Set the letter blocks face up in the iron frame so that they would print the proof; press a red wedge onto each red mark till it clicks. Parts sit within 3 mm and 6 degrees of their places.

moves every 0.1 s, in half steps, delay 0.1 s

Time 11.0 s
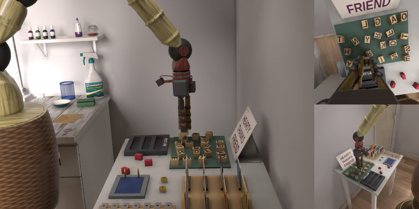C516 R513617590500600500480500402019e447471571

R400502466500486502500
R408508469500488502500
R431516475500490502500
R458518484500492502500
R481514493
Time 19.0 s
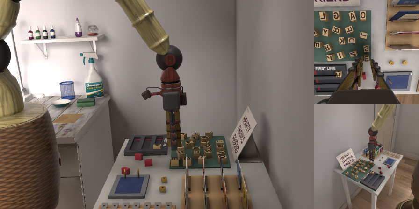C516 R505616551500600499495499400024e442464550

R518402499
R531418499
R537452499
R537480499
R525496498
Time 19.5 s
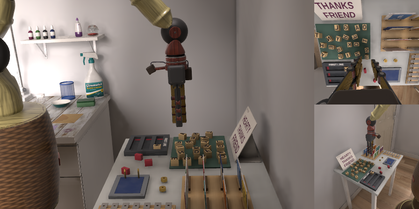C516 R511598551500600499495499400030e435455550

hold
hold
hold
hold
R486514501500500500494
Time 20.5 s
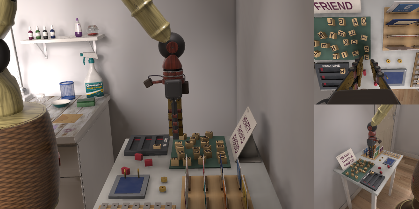C516 R506611551499600499495499400024e438460550

R492564501
R496540499
R498516500
hold
hold
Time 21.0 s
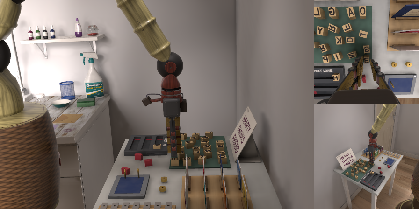C516 R504623551499600499495499400024e445468550

hold
R498498500
hold
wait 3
R498506500
R498516500
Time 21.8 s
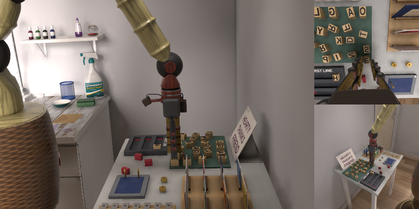C516 R504623551499600499495499400024e445468550

R496522499
R498518500
R498514502
R498510502500500498494
hold
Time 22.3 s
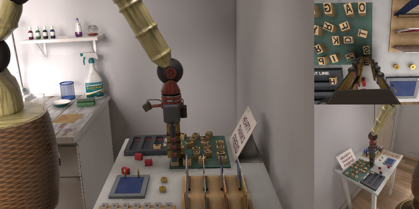C516 R504628551499600499495499400024e447471550

hold
hold
hold
hold
R498496500
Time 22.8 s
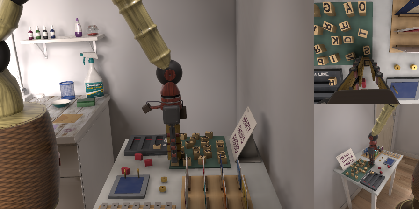C516 R504629551500600499495499400020e447472550

R498488500
R498476500
R498464500
R496458501500496500500
R497462506500480500500
R496470511500460500500
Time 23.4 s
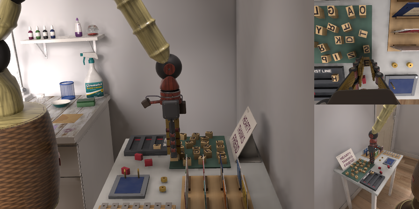C516 R504624551500600499495500400020e444468550

R492480523500438502500
R488482534500422502500
R484486542500414500500
R482488543500412500500
R482492542500410500500
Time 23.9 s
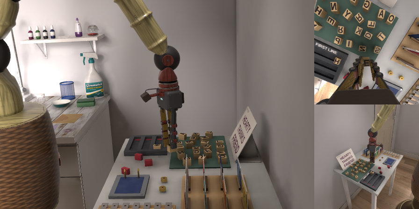C516 R502619557500600500548500412020e441464553

R484492542500410500500
R484496542500410500500
R482496543500412500500
R482498542500412500500
R482496542500412500500
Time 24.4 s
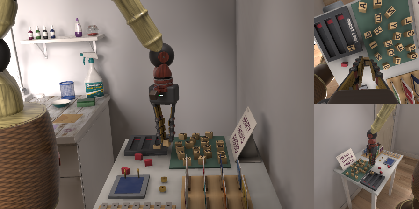C516 R498618568500600499596500471020e439463559

R484496542500410500500
R484496544502410500500
R484498542502410500500
R482500542500412500500
R482502542500412500500
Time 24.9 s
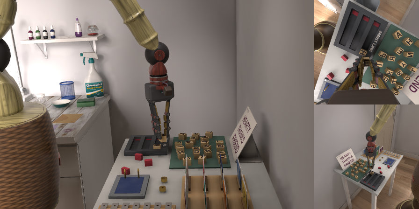C516 R495618579500600500588500547020e437462565

R482502542500412500500
R485506540500412500500
R485510536500416500500
R489512525502432500500
R494512513502452500500
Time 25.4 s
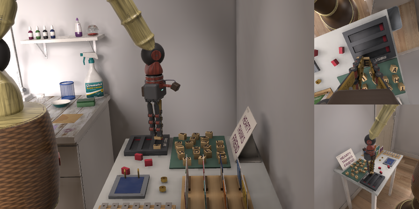C516 R491620590500600499531501595020e436463572

R497506504502474500500
hold
hold
hold
hold
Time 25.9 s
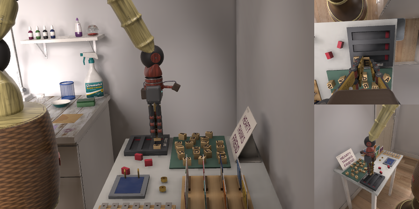C516 R490622592500600500509500600020e436465573

hold
hold
R501496496
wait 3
R498508498
R498520498
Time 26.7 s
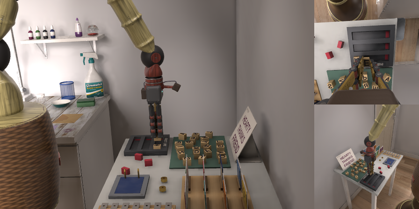C516 R491622592500600500509500600020e436465572

R498526498
R498522498
R498514498
R498510498
R498504500
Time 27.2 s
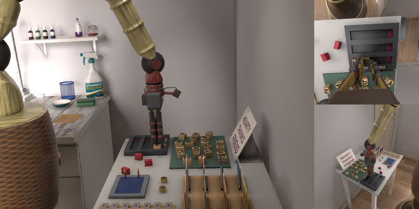C516 R491628591499600500509500600020e439468573

R498504498498500500504
hold
R498498498500500500500
hold
hold
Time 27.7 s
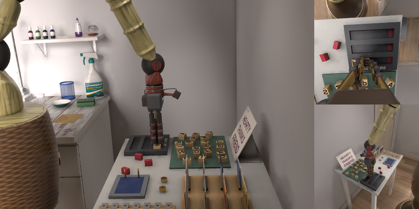C516 R491629592499600499509501600021e440469574

hold
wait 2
R498482498
R501466496500500500506
R515452482500504500500
R531454463500508500500
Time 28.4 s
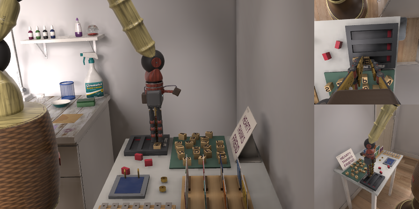C516 R491625591500600499509501600024e438467573

R554464439500514500500
R569478421500516500500
R576490414500516500500
R576496414500516500500
R576496414500516498500
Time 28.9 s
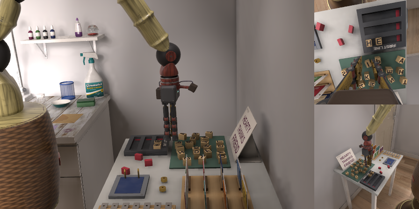C516 R506619575499600500521500598030e442466564

R574498414500516498500
R572502417498516498500
R566510425498514500500
R551518444498512500500
R531520465498508498500
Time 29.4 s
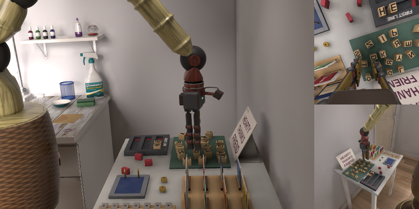C516 R525620554499600500534500594030e451474552

R511514486498504498500
hold
hold
hold
hold
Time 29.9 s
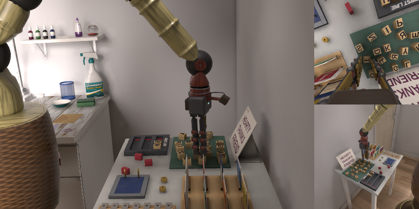C516 R527623551499600500536500593030e455478550

hold
hold
R497496504
hold
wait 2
R498506500
